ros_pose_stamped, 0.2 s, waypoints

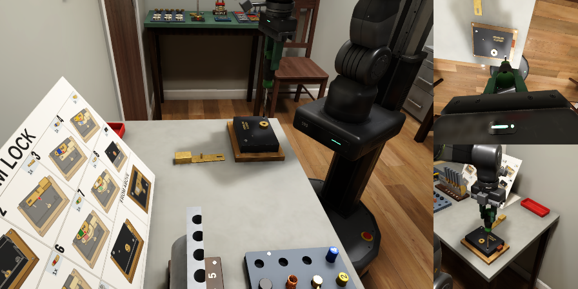R 367 -89 221, -1 0 -100, -30 -95 1, 31. Base. Camera 942 434 489, -50 -65 -58, -81 59 3
pose: {position: {x: 0.3668, y: -0.0891, z: 0.2209}, orientation: {x: 0.989, y: -0.150, z: -0.002, w: 0.003}}
gripper: {position: 0.0312}
base: {forward: 0.0000, left: 0.0000, turn_left: 0.000}

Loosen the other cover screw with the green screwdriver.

pose: {position: {x: 0.3677, y: -0.0884, z: 0.2337}, orientation: {x: 0.988, y: -0.155, z: -0.002, w: 0.003}}
gripper: {position: 0.0252}
